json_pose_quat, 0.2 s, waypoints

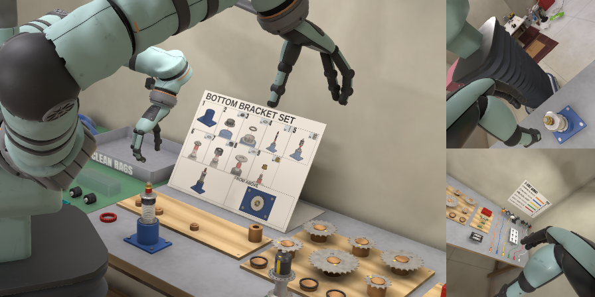R 331 -430 588, 0 0 -100, 100 0 0, 81, tips 13 -10 103, 18 89 104, 3 90 105. L 366 308 240, 15 10 -98, 85 50 18, 44, tips 12 -11 104, 20 -68 105, 6 -68 105. Base. Camera -165 -1240 858, 40 85 -35, 91 -41 5
{"right": {"position": [0.331, -0.430, 0.588], "rotation": [0.000, -0.707, -0.707, 0.000], "gripper": 0.081, "thumb": [0.013, -0.010, 0.103], "index": [0.018, 0.089, 0.104], "middle": [0.003, 0.090, 0.105]}, "left": {"position": [0.366, 0.308, 0.240], "rotation": [0.042, 0.495, 0.864, 0.082], "gripper": 0.044, "thumb": [0.012, -0.011, 0.104], "index": [0.020, -0.068, 0.105], "middle": [0.006, -0.068, 0.105]}, "base": [0.000, 0.000, 0.000]}

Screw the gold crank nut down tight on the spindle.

{"left": {"position": [0.366, 0.308, 0.260], "rotation": [0.052, 0.452, 0.884, 0.106], "gripper": 0.045, "thumb": [0.012, -0.010, 0.104], "index": [0.020, -0.067, 0.105], "middle": [0.006, -0.067, 0.105]}}
